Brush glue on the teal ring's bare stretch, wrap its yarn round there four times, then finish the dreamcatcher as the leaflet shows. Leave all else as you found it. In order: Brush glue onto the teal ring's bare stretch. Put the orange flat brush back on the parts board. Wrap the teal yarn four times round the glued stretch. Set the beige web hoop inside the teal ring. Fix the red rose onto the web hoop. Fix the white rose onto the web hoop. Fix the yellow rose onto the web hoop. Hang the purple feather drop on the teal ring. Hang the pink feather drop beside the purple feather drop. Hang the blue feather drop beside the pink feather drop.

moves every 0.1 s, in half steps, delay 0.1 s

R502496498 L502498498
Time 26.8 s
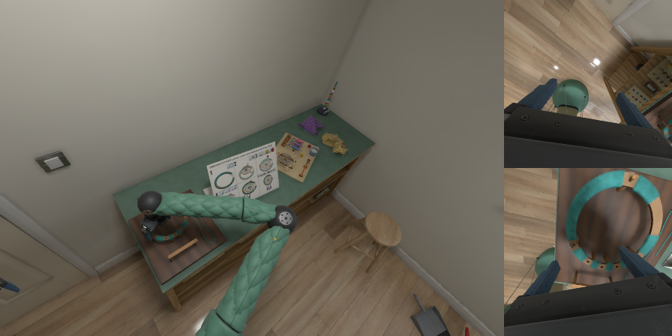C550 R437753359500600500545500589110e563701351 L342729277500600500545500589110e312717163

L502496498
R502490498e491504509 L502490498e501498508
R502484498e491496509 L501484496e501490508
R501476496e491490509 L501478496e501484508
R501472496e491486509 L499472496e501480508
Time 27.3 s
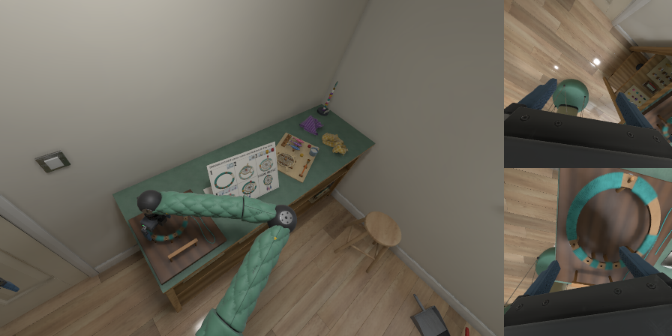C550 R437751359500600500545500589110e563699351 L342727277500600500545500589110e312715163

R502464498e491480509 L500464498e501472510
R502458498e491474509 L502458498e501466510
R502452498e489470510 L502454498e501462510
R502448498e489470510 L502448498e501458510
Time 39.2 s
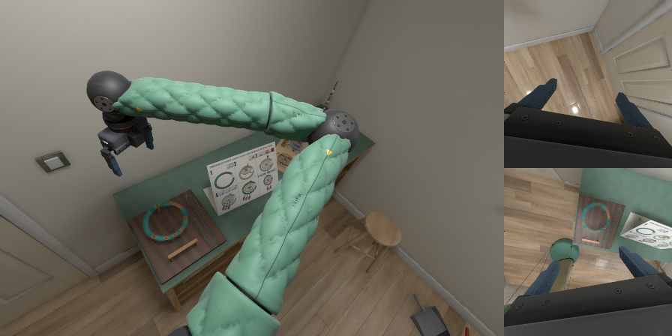C550 R437638359500600500545500589110e563586351 L273723132453587516494479598110e360628023

hold
B500496498
B500491496
B500487495
B500482493
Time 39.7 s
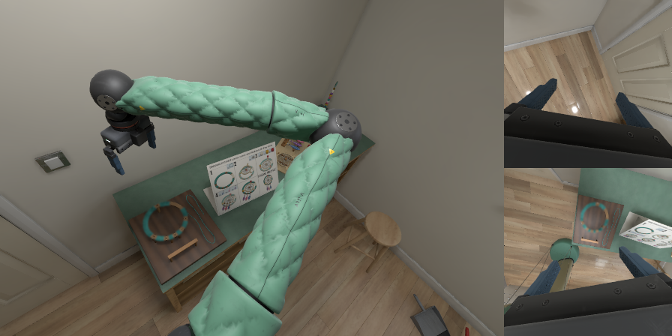C550 R439637360500600500545500589110e565586352 L274724135454587517494478597110e360628025

B500476490
L505494503 B499471488
B499467486
B500463484
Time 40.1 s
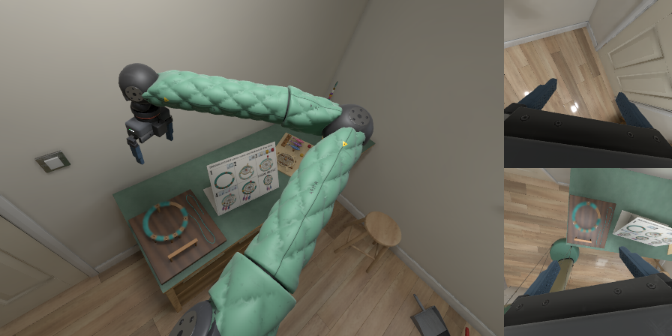C550 R450637372500600500548500588110e575586359 L278723152454587518498479598110e361628038

B499460483
L502498500500498500500 B499455481
B499453480
B499449478
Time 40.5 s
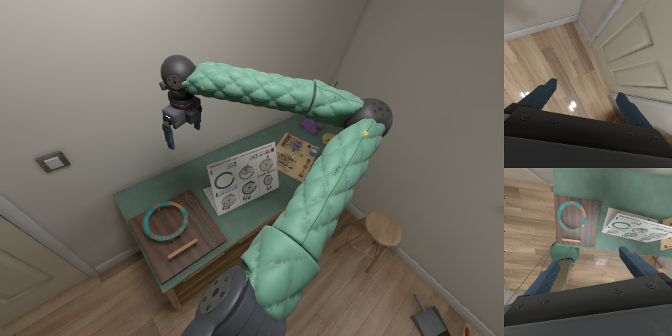C550 R469637390500600500553500585110e592586369 L286723180455587520502478598110e362628060

B499448478
B499444477
B499442476
B498441475
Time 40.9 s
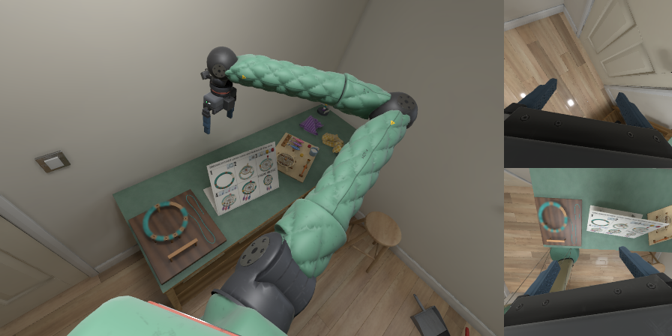C550 R495637411500600500559500581110e616586382 L298723214457587523509479597110e365628089

B498440475
B499439474
B499440475
B498439475
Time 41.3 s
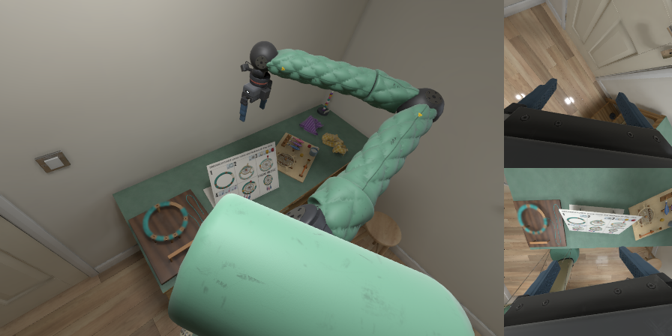C550 R526637433500600500565500576110e644586394 L314723251458587526516479596110e371628120

L501498497 B498441475
B499443475
B499443476
B498447478
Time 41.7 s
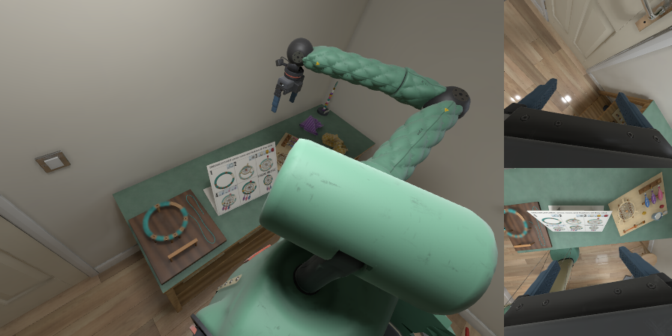C550 R558638452500600500570500571110e673586404 L332723287460587529523479595110e380628152

B498449478
B499452480
B499454481
B499459483
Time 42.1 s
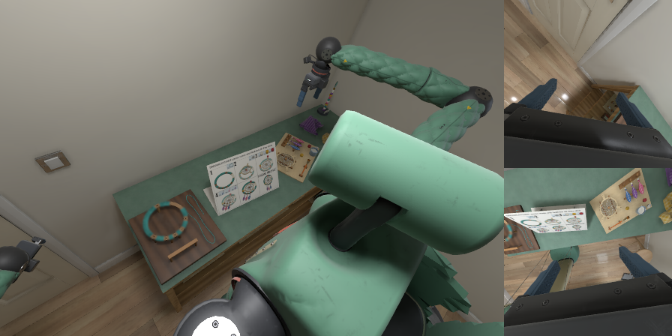C550 R586638466500600500575500567110e698586411 L350723315462587532529479593110e389628179

B500462484
B500466485
B499471488
B499476490
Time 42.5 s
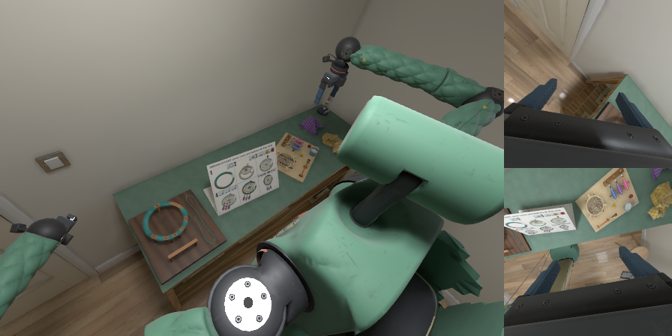C550 R607638475500600500578501563110e717586415 L365723336464587533534479592110e397628199

B500480492
B500485494
B500490496
hold
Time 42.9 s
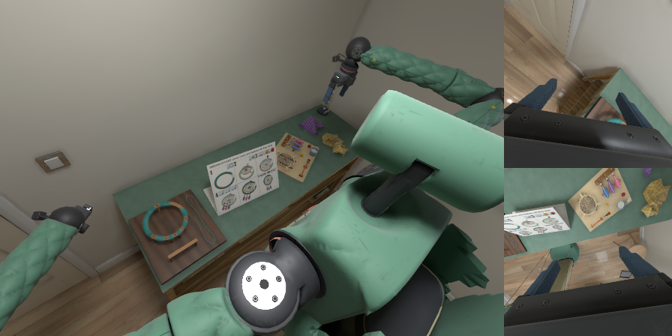C550 R617638479500600500579500561110e727586417 L372723345465587534536479591110e402628209

hold
hold
hold
hold
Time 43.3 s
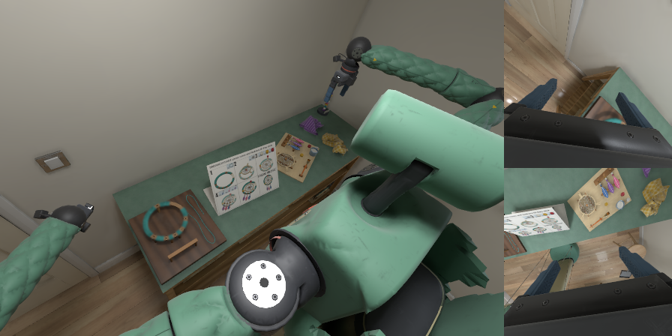C550 R618637479500600500579500561110e728586417 L372723346465587534536479591110e403628210

hold
E503501
E519507
E547517
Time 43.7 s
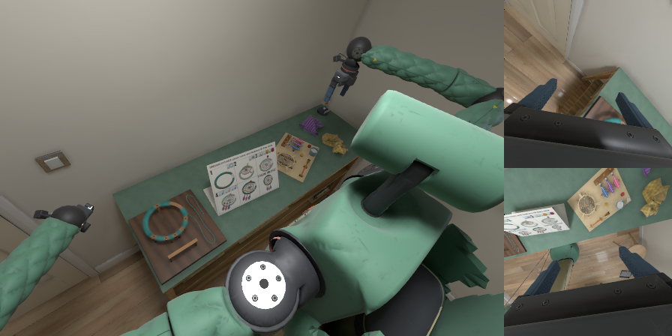C550 R618638479500600500579500561110e728586417 L372723346465587534536479591110e403628210

E580528
E610539
E633548
E646553
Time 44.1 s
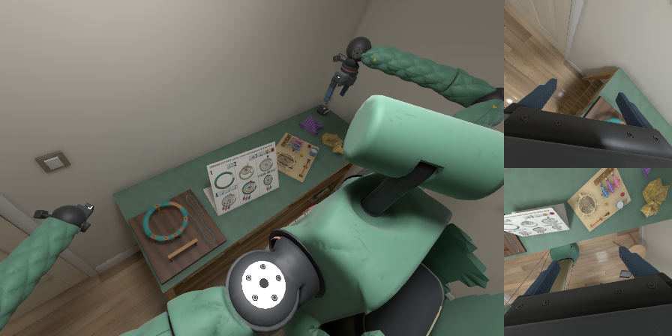C550 R618638479500600500579500561110e728586417 L372723346465587534536479591110e403628210

E650554
E641550
E620543
E592533
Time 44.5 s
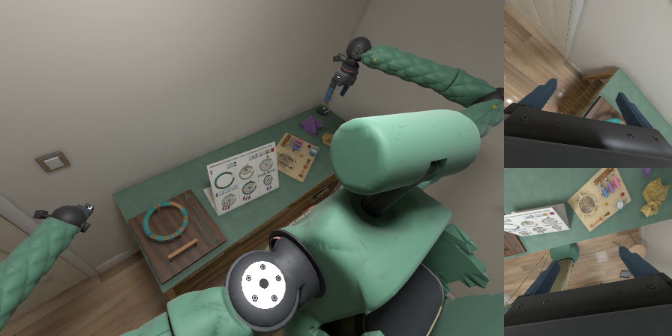C550 R618638479500600500579500561110e728586417 L372723346465587534536479591110e403628210

E558521
hold
hold
hold
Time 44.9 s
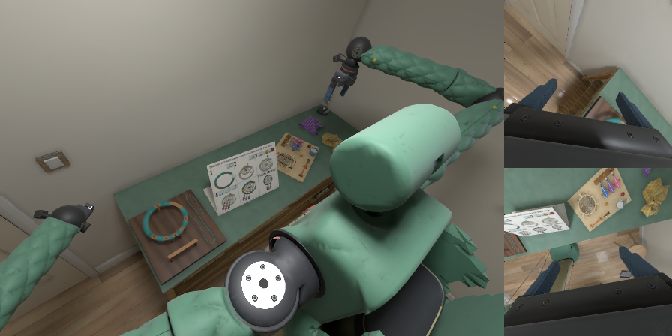C550 R618638479500600500579500561110e728586417 L372723346465587534536479591110e403628210

hold
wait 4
R502500497499502502500
R501502496499504502500
R498504496499508504500
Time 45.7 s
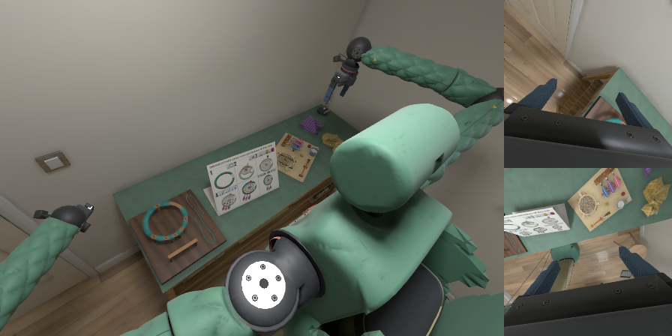C550 R618638479499600499580501560110e728586417 L372723346465587534536479591110e403628210

R495506494498510506500
R493508492496512505500
R493510492495516506500
R490512493494520508500
